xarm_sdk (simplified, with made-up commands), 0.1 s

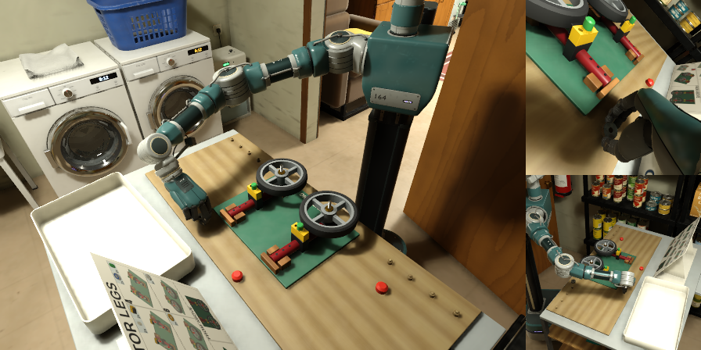R 584 -372 24, 0 0 -100, 17 98 0, 20, tips 15 29 124, 24 63 126, 6 64 125, -10 40 63, -21 39 57. Base. Camera 1060 118 703, -67 -39 -64, -47 88 -5
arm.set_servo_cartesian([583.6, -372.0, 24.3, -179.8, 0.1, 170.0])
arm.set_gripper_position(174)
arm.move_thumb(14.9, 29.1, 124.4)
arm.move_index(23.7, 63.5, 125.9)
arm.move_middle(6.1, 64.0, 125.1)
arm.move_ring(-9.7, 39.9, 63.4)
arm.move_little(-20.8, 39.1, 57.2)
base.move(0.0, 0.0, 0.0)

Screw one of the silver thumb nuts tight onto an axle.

arm.set_servo_cartesian([583.7, -371.9, 24.2, -179.8, 0.1, 170.0])
arm.set_gripper_position(43)
arm.move_thumb(16.9, 48.1, 118.4)
arm.move_index(22.7, 52.5, 121.9)
arm.move_middle(5.7, 56.2, 122.3)
arm.move_ring(-9.7, 39.9, 61.0)
arm.move_little(-19.9, 39.1, 54.7)
